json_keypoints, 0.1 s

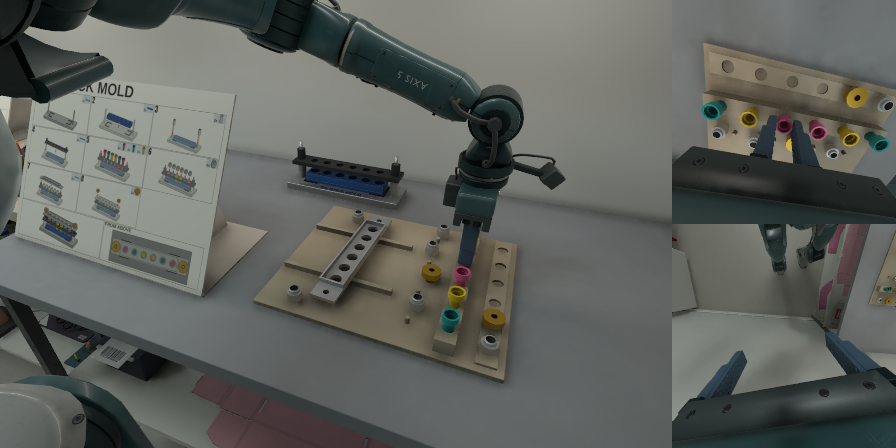R 317 -153 492, 0 0 -100, 0 100 0, 110. L 401 469 57, 0 0 -100, -33 -94 0, 21. Base. Camera 246 -42 425, -7 84 -54, 100 8 0
{"right": {"points": [316.9, -153.6, 612.3, 316.9, -218.4, 492.2, 316.9, -88.4, 492.4]}, "left": {"points": [401.0, 468.7, 177.1, 394.4, 449.2, 57.1, 407.9, 488.2, 57.1]}, "base": [0.0, 0.0, 0.000]}

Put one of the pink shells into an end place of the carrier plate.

{"left": {"points": [401.0, 468.7, 179.6, 395.4, 452.0, 59.6, 406.9, 485.4, 59.6]}, "base": [-0.1, -0.2, 0.000]}
